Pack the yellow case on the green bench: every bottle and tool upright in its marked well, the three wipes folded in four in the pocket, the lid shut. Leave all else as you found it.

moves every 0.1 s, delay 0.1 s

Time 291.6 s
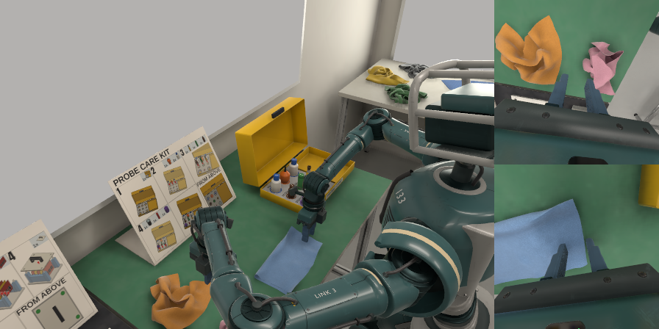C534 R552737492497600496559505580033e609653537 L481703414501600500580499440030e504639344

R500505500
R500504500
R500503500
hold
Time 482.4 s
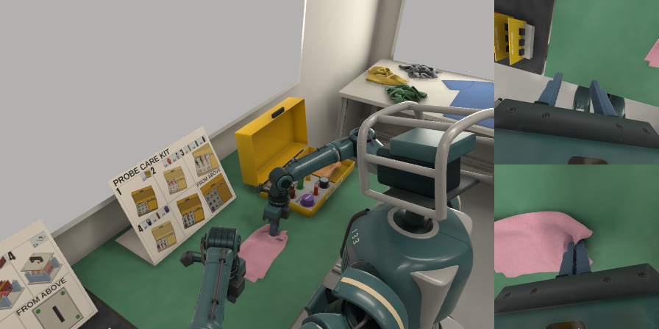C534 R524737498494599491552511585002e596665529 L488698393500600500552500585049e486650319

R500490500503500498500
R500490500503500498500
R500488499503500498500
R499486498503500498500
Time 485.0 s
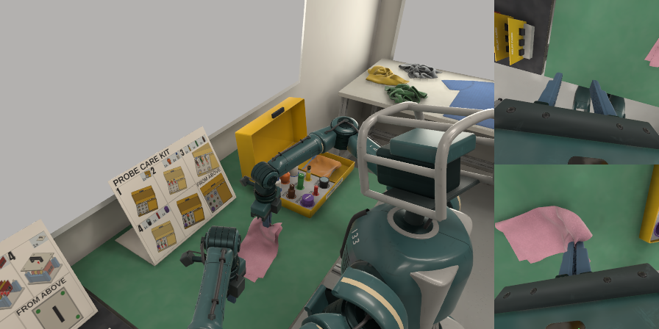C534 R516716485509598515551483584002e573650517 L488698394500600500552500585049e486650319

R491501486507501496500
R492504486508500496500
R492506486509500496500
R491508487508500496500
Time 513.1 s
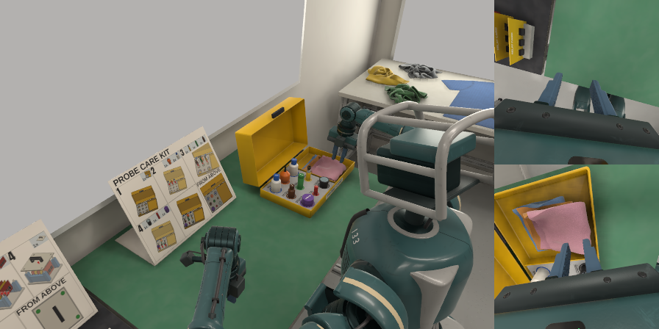C534 R592715581493600505580508441023e648661526 L488698394500600500552500585049e486649319

R493488502
R496493501
R497495501
hold
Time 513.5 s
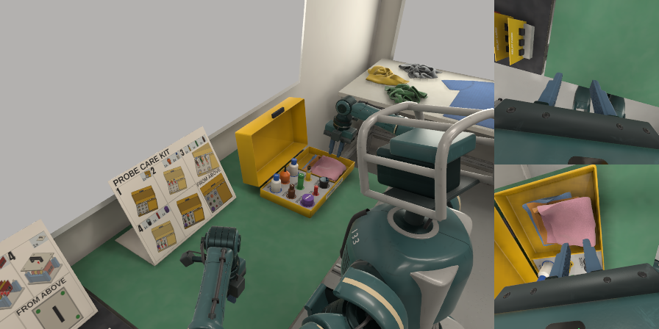C534 R589710582494600505580508441023e646660527 L488698394500600500552500585049e486650319

hold
hold
R499498501500499500503
R498496501501498499506
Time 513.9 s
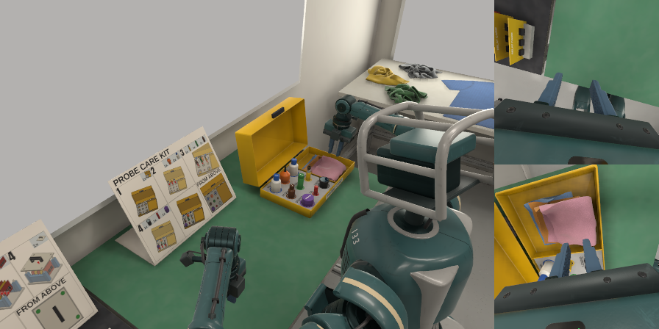C534 R589710582494600505581508442023e645660527 L488698394500600500552500585049e486650319

R496492501502495500500
R494488501503492500506
R491484502504489500500
R489481502505487500506
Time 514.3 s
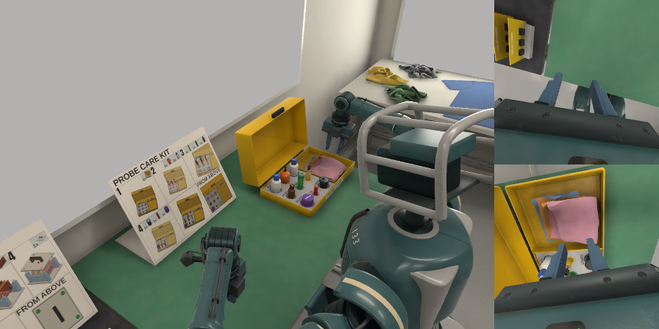C534 R586705583493599508587510452035e644659527 L488698394500600500552500585049e486650319

R489479502506486500500
R489479503506486500506
R488479503506486500500
R488478503506486500506
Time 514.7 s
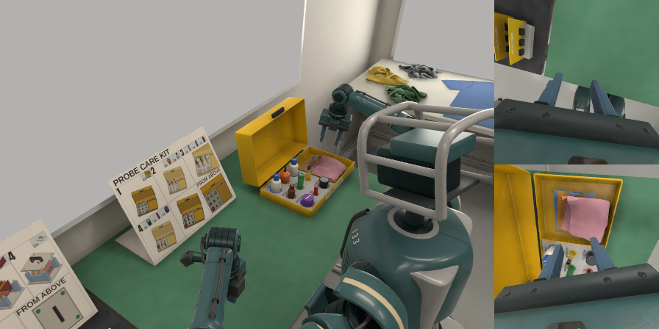C534 R581695584491598515595513473047e642657528 L488698394500600500552500585049e486650319

R488479502505486500500
R488479503505486500507
R487480503506486500500
R486481503506486500506
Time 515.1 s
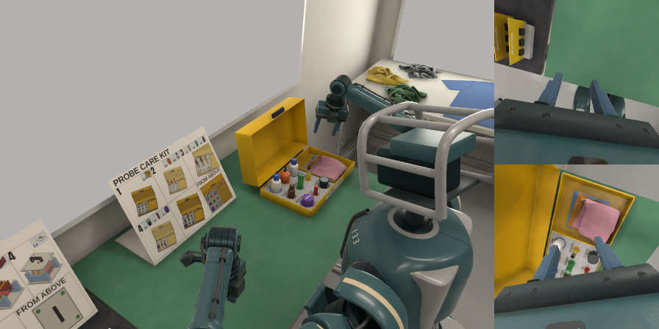C534 R576686585487597521599515495060e638655529 L488698394500600500552500585049e486650319

R486482503506486500500
R485483503506486500506e492491501
R484484504506485500500
R483484504506485500507
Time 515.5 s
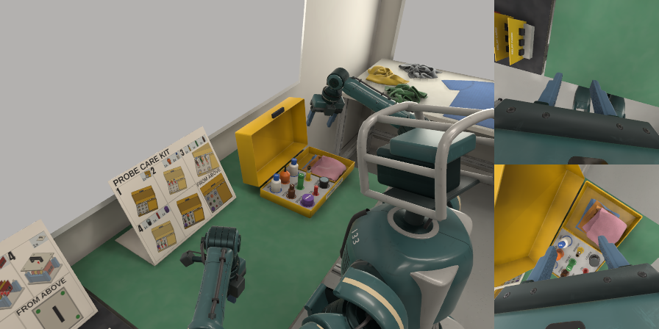C534 R569678587481595526597514519072e635652529 L488698394500600500552500585049e486650319

R481485505505486500500
R479485505506486500506
R478486505506486500500
R478487505506486500507
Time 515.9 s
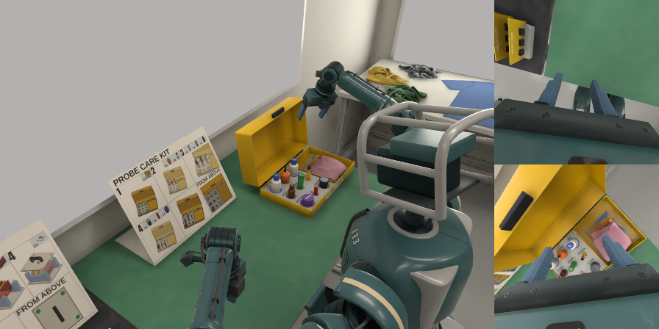C534 R560672589475592529591511541085e628649530 L488698394500600500552500585049e486650319

R476488506506486500500
R475490506506486500506
R475491506506486500500
R475491506506486500506
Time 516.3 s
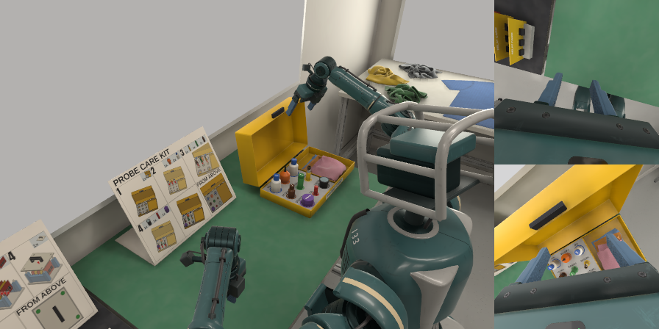C534 R549668592469590531579507560098e619646530 L488698394500600500552500585049e486650319

R476491506505486500500
R477491506505486500504
R480492505505489500500
R484494503504491500500
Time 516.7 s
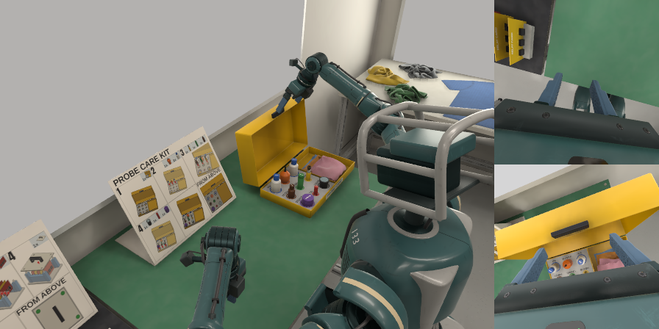C534 R539664594463588530566502576108e609644529 L488698394500600500552500585049e486650319

R490496502503494500500
R494498502502497500500
hold
hold
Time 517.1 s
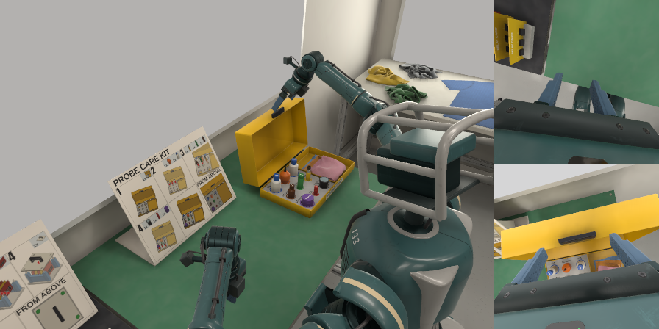C534 R536663595461587531561499579108e606643529 L488698394500600500552500585049e486650319

hold
R499501500
R499502501
R498503501
R497505502
R496508503e499500499
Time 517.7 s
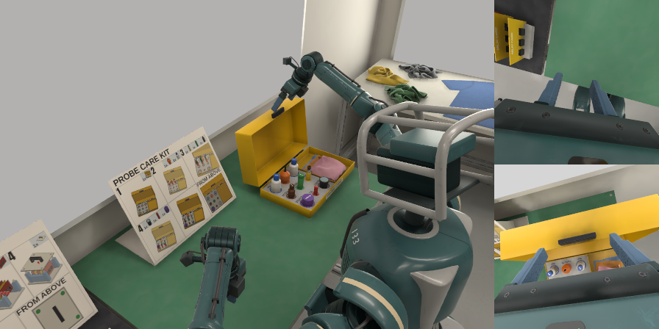C534 R535664595461587531561500579108e605644529 L488698394500600500552500585049e486650319

R496509503500499501497
R496509503
R496511504500500500497
R495511503
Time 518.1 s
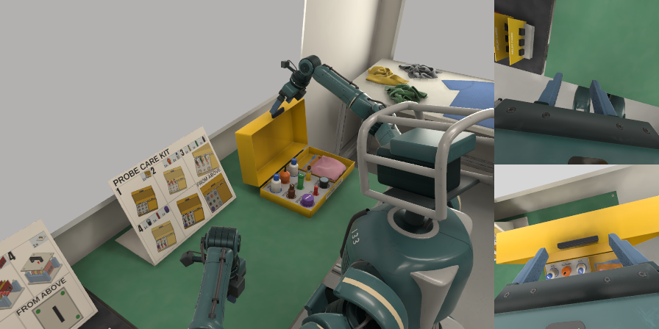C534 R534668597460586530560500580102e604645529 L489698394500600500552500585049e486649319

R495510503
R496508503
R497506502
R498504501
